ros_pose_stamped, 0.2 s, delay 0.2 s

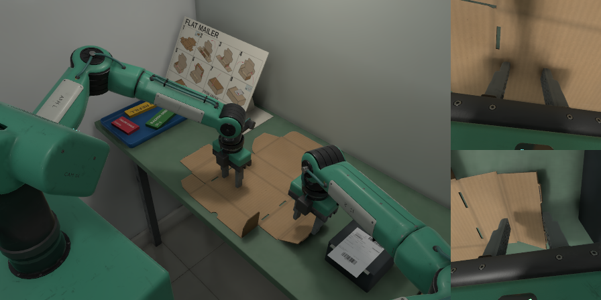R 581 -136 48, 1 8 -100, -12 -99 -8, 48. L 606 130 15, 0 0 -100, -11 -99 0, 46. Base. Camera -17 -411 826, 57 51 -65, 65 -76 -3
right_pose: {position: {x: 0.5805, y: -0.1359, z: 0.0478}, orientation: {x: -0.997, y: 0.059, z: -0.004, w: 0.042}}
right_gripper: {position: 0.0482}
left_pose: {position: {x: 0.6065, y: 0.1296, z: 0.0147}, orientation: {x: -0.998, y: 0.056, z: 0.002, w: 0.000}}
left_gripper: {position: 0.0462}
base: {forward: 0.0000, left: 0.0000, turn_left: 0.000}

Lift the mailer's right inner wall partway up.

right_pose: {position: {x: 0.5832, y: -0.1238, z: 0.0593}, orientation: {x: -0.997, y: 0.054, z: -0.007, w: 0.047}}
right_gripper: {position: 0.0442}
left_pose: {position: {x: 0.6064, y: 0.1292, z: 0.0009}, orientation: {x: -0.998, y: 0.057, z: 0.006, w: -0.003}}
left_gripper: {position: 0.0461}
